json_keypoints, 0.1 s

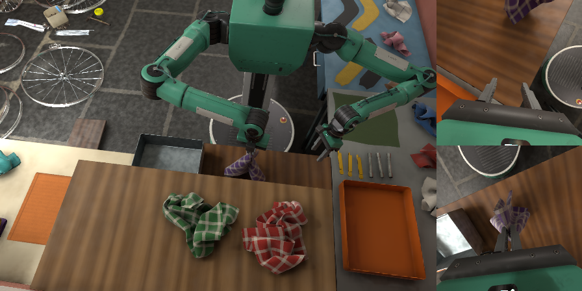R 543 -18 217, 0 0 -100, 19 98 0, 7. L 469 264 122, 33 -28 -90, -93 -29 -25, 54. Base. Camera 1091 -61 1277, -46 -7 -88, -14 99 -1
{"right": {"points": [542.8, -18.8, 336.9, 540.2, -31.7, 216.9, 545.3, -4.8, 217.0]}, "left": {"points": [429.3, 297.9, 230.7, 434.2, 253.5, 113.3, 503.0, 274.9, 131.7]}, "base": [0.0, 0.0, 0.000]}

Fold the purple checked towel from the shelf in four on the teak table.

{"right": {"points": [539.0, -19.2, 353.1, 534.9, -30.7, 233.0, 542.8, -6.9, 233.1]}, "left": {"points": [442.9, 308.1, 242.6, 438.4, 251.6, 129.5, 514.8, 270.4, 145.5]}, "base": [0.0, 0.1, 0.000]}
